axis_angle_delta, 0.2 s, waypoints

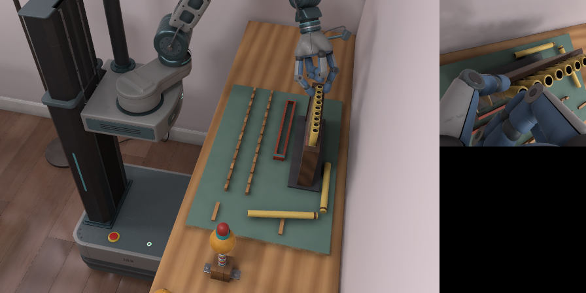R 622 -8 1039, 32 -52 -80, -87 -50 -2, 24, tips 0 -18 158, -23 0 94, 0 24 158, 17 0 122. Base. Camera 552 -1054 1877, -14 67 -73, 98 21 1

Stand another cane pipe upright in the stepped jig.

position: -0.1 0.0 2.7; rotation: -0.12 0.52 0.84 0.5; gripper: 2.4; thumb: 0.0 -0.1 0.0; index: 0.0 0.0 0.4; middle: 0.0 0.0 0.0; ring: 0.7 0.0 -1.3
